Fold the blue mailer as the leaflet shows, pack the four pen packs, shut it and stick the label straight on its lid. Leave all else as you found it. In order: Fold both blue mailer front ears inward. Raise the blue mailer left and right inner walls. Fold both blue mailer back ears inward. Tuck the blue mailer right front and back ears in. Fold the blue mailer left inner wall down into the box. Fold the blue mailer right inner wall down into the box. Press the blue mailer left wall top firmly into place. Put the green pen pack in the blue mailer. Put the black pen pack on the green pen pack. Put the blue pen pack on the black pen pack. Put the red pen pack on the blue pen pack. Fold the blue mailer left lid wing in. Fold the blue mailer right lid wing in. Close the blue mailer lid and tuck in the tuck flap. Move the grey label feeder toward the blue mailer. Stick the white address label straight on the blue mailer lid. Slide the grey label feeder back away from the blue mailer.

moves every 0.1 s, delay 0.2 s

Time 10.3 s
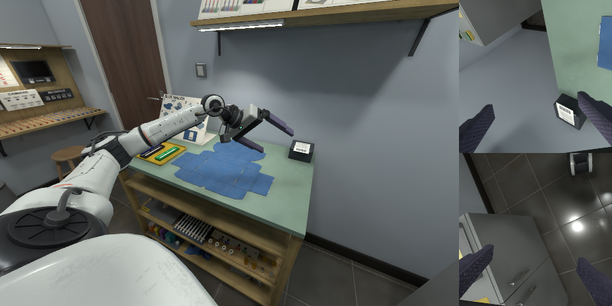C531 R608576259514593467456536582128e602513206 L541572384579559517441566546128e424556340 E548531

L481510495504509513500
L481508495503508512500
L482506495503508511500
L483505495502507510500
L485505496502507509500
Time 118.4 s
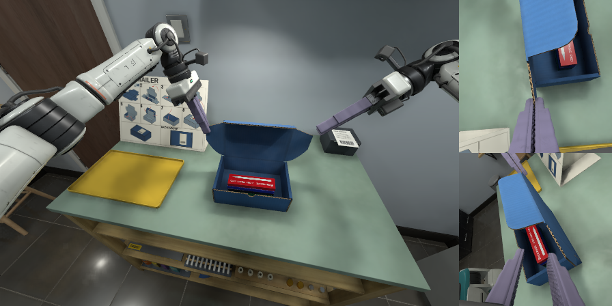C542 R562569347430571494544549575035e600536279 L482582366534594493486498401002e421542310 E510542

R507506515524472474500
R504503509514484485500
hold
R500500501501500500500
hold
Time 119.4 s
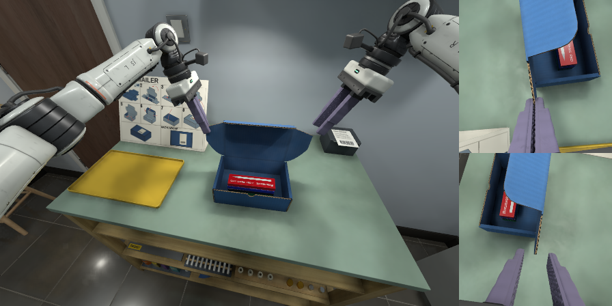C542 R565573354466594503515502599035e598532280 L482582366533594493486498401002e421542310 E510542

R493518501500500500464
R497510500
hold
hold
hold
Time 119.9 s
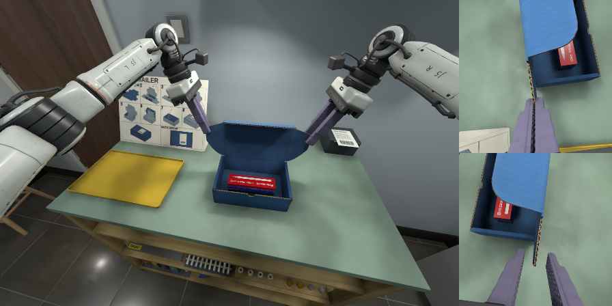C542 R562582354466594503516502599012e598536280 L482582366533594493486498401002e421542310 E510542

hold
R499500499500503500500 L500500498500497500500
R498500494501512500500 L499500493501488500500
R496500488503522500500e532504478 L499500487503477500500
R493500483503533500500e535501473 L502500482503466500500
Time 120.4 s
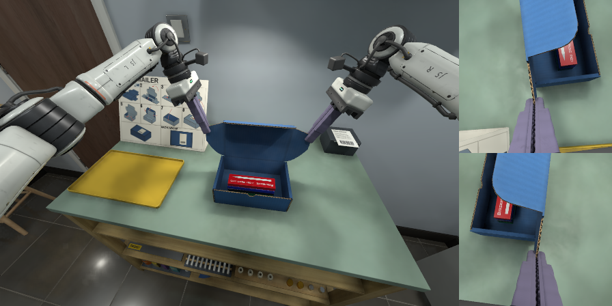C542 R561582353466594505520502598001e602537278 L481582365534594495491498400002e417543309 E510542

R490500481501540500500 L504500479501460500500
R486501482501542501500 L508501479500458499500
R483501484501543501500 L511501480500457499500
R482501486501543502500 L513501482501457499500
R480502489502542502500 L516502484501457498500
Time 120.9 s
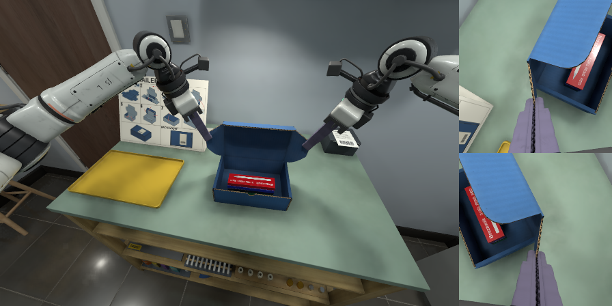C542 R556583345480593530579497562001e615536266 L484583355529593523557503418002e404547304 E510542

R480504491504541503500 L517503486503458497500
R481505492507538503500 L516505487506462495500
R484507491511531503500 L513507487510470494500
R490510489514518501500 L506510487513482495500
R495512488517508500500 L501512487516492496500
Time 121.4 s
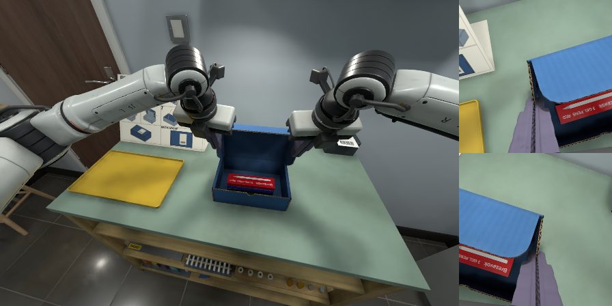C542 R546584339506588546599499489001e607535273 L492585347508588546598501482002e416548309 E510542

R497515487518503499500 L499514486518497497500e493504498
R498516487518501498500 L498515487518500498500e493494499
R499516488517499497500 L498515489517501498500e498493500
R500516490516498496500 L497515491516502499500e503494501
R501515492514496496500e498508501 L497514493515503501500e505493503
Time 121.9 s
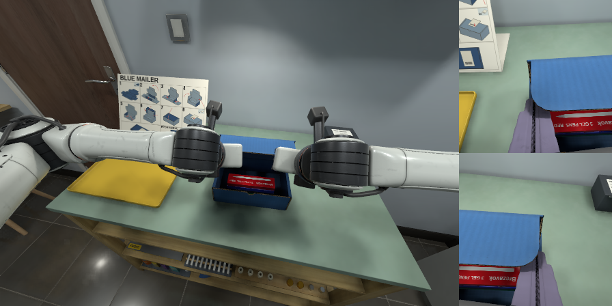C542 R543592332514564575598504479001e608543273 L492592339509564576600496492002e414549308 E510542

R501512494511496496500e494489505 L497511495512504502511e506494503
R501507497505498497500e494486505 L498506497e504496502
hold
hold
L500500500
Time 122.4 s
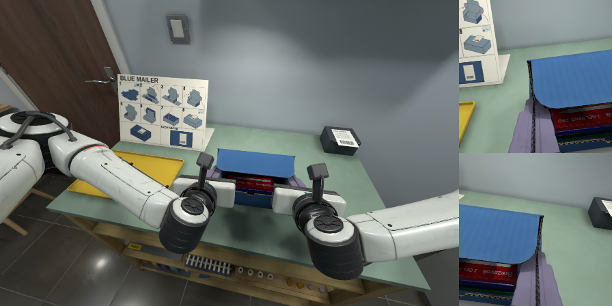C542 R544597329513549586599501484001e607542274 L491597336512550586599499487013e416547309 E510542

L499498498499500500500e499493501
L498496493498500500500e502489501
L496494486495500501500e503484501
L490492485492498502500
L478492495488493503500e486472496
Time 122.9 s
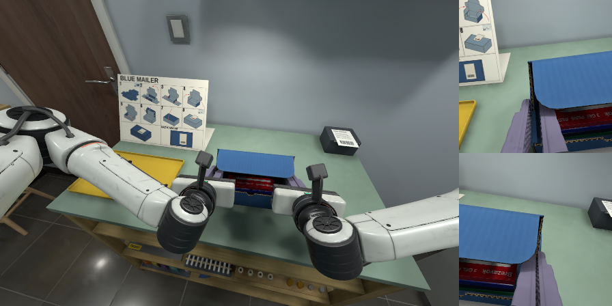C542 R544598329513550586599501484001e606542274 L490597334512552584599499487013e417543309 E510542

Re501499498 L470489506484494504500e468473486
L476479510484509502500
L485470510486525500540
L491465510489531498540e434484446
L495465511489531498540
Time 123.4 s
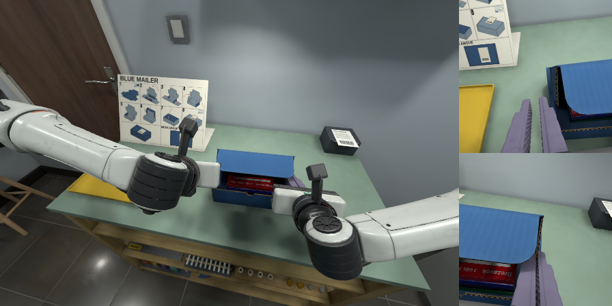C542 R544597329513549586599501484001e606541274 L479587334513572568598500481013e392530296 E510542

L505472510489531498540
L524486507487534497540
L538499505486537497540
L544507503487537498524
L543510502488536498500
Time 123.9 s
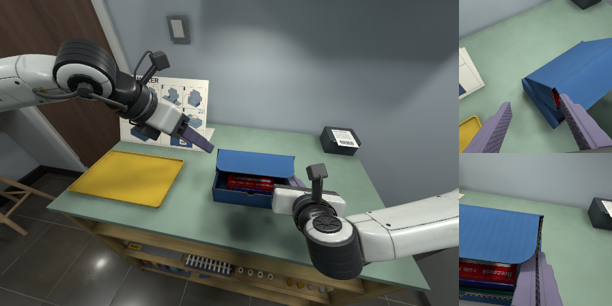C542 R544597329514550586599501484001e606542275 L484574340548582530569486429095e386528290 E510542

L541510501488534498500
L537509502489531498500
L531508502491525498500
L525507502493520498500
L522506502494518499500e557500511
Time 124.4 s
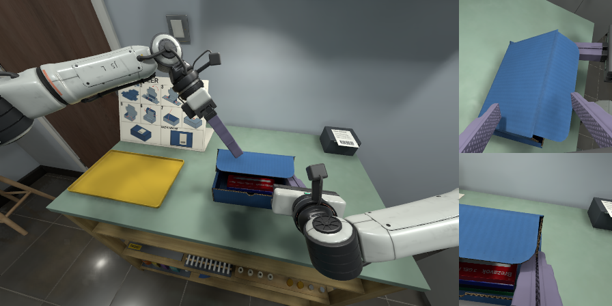C542 R543597329514549586599501484001e606542274 L508579340552580471508462408108e417534309 E510542

L519505502495516499500
L510502502498509499500
hold
L499500502
hold
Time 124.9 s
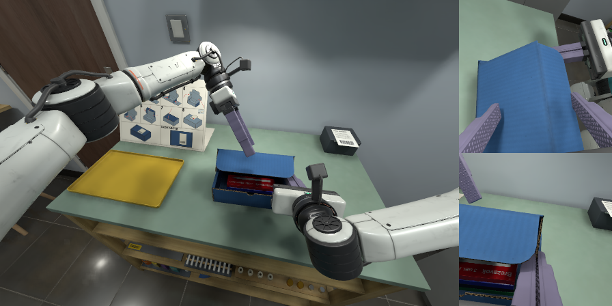C542 R543597329513549586599501484001e606541274 L515581340545576453486454412108e439535312 E510542

L501503500
L504510496
L507515493
L508514494500501500500
R500501500500500501511 L506510495
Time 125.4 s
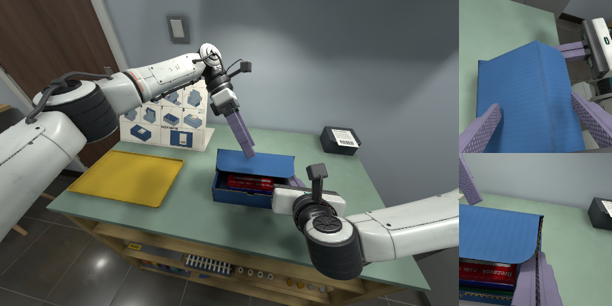C542 R544597329513549586599501484001e606541274 L517584339545577454487455412108e438537313 E510542

L503505497
R500501500499500500500
L500501500
R500499501
hold
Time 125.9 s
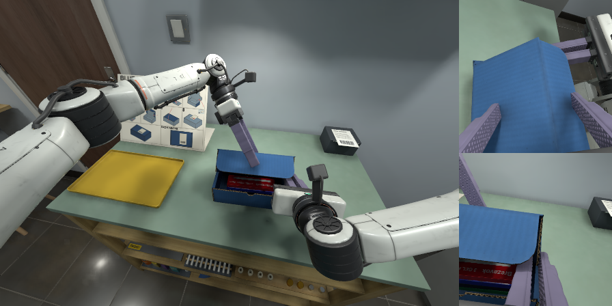C542 R544597329513550586599501484012e606542274 L519587337545576454486455412108e438538313 E510542

R500499500
R500498497499500500500
R500496493498500501500
R500493486496500501500
R506492482492502501500 L500502499502500500495
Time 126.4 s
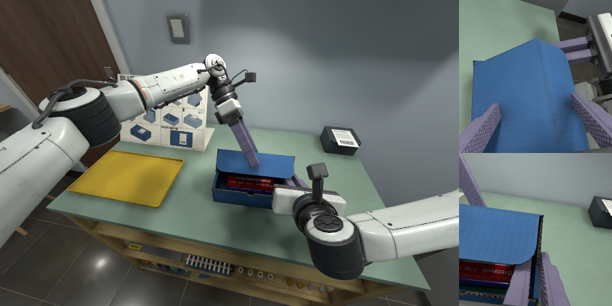C542 R544596327513551585599501484012e607541274 L519587337545576454486455412108e438538313 E510542

R521492489487507501500 L500507498508500499500
R534493499487510504517e522482477 L499512496514500498485
R540493508495508513500e540493454 L499516495519500498500
R542494514504506521500e549506434 L499517496521500497492
R544496518508506523500e543514428 L500514498518500497500
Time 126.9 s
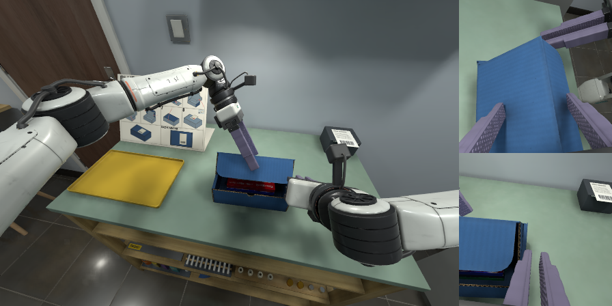C542 R557592324516566573596508473012e619535261 L519592336547583470485474405093e427538311 E510542

R542498521508505523500e532514431 L500511500514500497491
R540503524509505523500e520510442 L500509503512500498500
R539506527509505523500 L500510502511500499500
R537509529509505524500 L499511500511500499500
R535511529509505523500 L499513498511500498504
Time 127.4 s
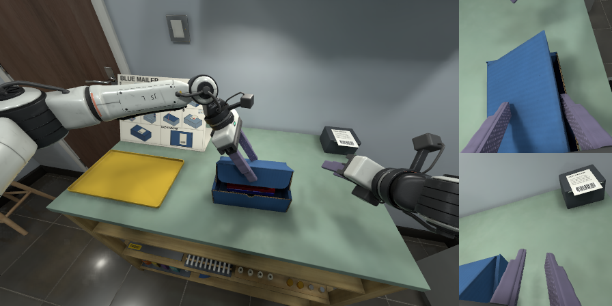C542 R580592337496556582579553468029e634541228 L519597336551586495485504401077e415537309 E510542

R532512527508505521500 L499513497511500498500
R528511526507504520500 L499513496510500499509
R524511522506504517500 L499510496502500501500
R519509518505503514500 L499506496493500502497
R518509517504503513500 L498506495488500502500
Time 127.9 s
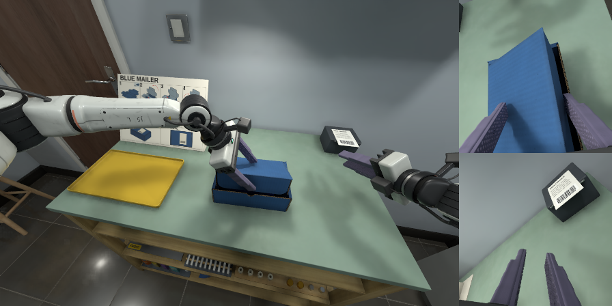C542 R596597350485541590551581472029e635548223 L518602334554583511485523404087e410537307 E510542

R518508518504503513500 L498506494487500503509e508503504
R524510523506504517500 L498509492487500503500e509502504
R531513528508505521500 L499511491488500503517
R534515529508506523500e486530521 L499513491490500503500
R532512528507506522500e487517528 L499513493492500502500
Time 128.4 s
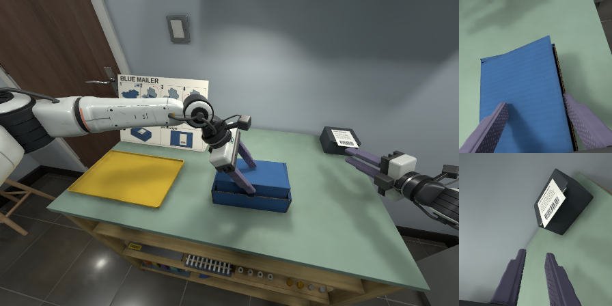C542 R608602361480527594523595478029e630565227 L518603332552585497485506401085e413539308 E510542

R521505519505504513500e491509520 L499509497
Re497503507 L499507497
L499506498
hold
hold
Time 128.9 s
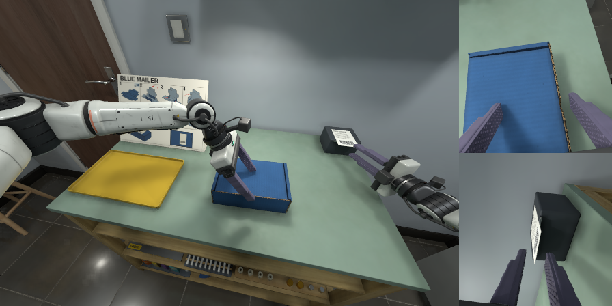C542 R619606370481513597497599486029e627569235 L518607330551585492485499401102e414540308 E510542

hold
hold
R500501501
R500502501
hold
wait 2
